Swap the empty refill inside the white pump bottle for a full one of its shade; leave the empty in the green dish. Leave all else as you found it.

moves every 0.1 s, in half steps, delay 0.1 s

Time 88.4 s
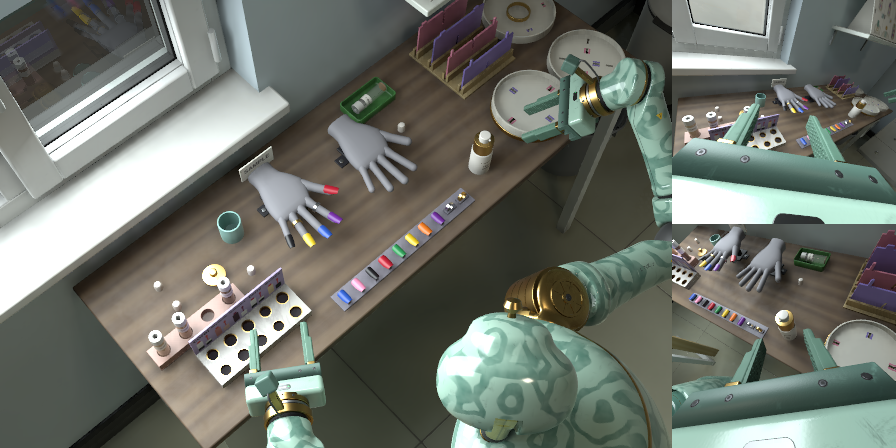C561 R575816475428568514519500598054e634819411 L465797367486523596599500514066e457763246

hold
hold
hold
hold
hold
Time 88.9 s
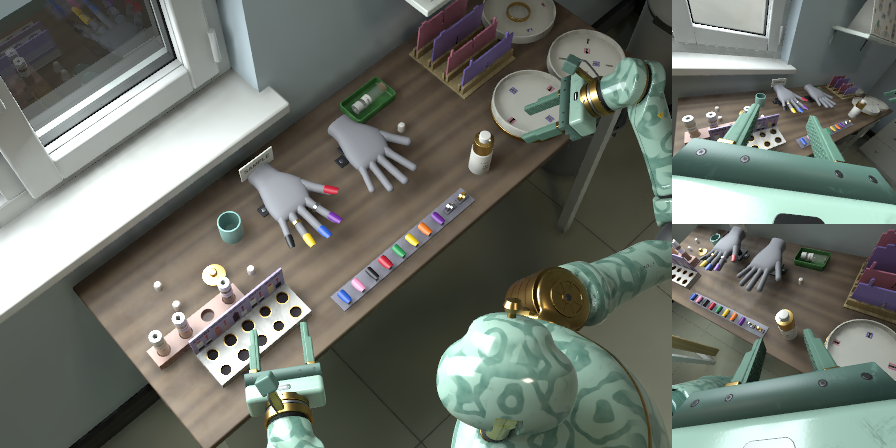C561 R576816475428568514519500598054e634819411 L465797367486523596599500514066e457763246

hold
hold
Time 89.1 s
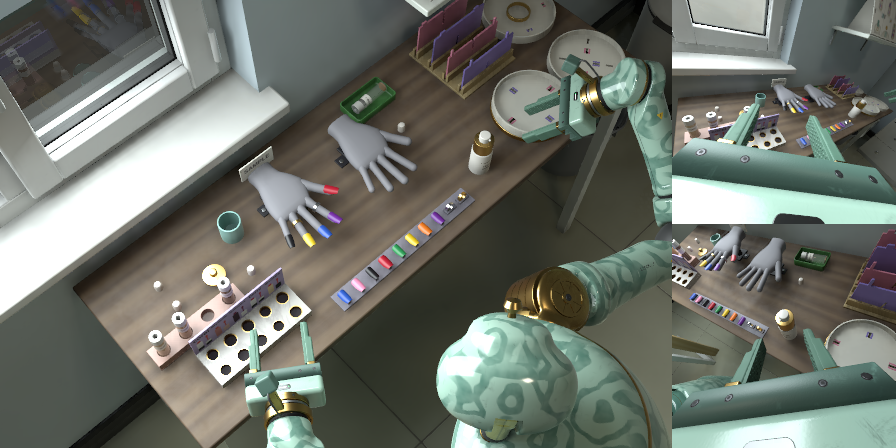C561 R576816475428568514519500598054e634819411 L465797367486523596599500514066e457763246

hold
hold
hold
hold
hold
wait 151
done
